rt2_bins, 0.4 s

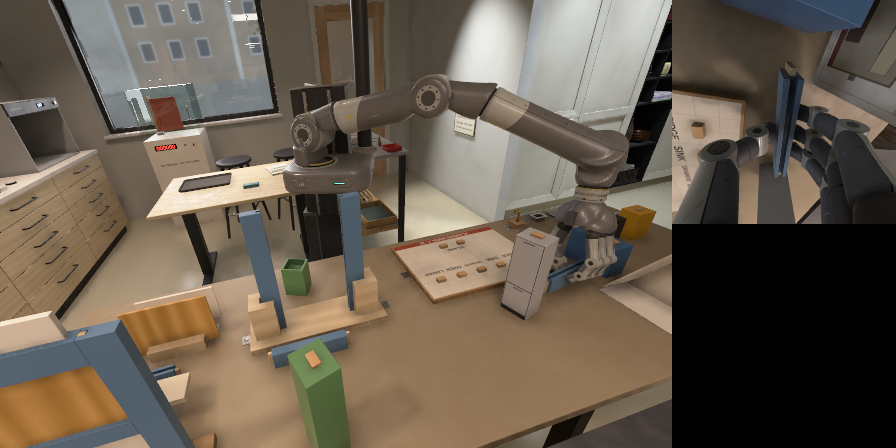R 370 690 53, 24 -8 -97, 80 58 15, 13, tips 0 -20 175, 30 17 178, 0 17 178, -30 16 178. Base. Camera 1051 260 554, -86 -19 -47, -16 98 -9

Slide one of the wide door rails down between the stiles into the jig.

0 130 126 198 140 129 128 255 128 128 128 128 128 128 128 128 128 128 128 128 128 128 128
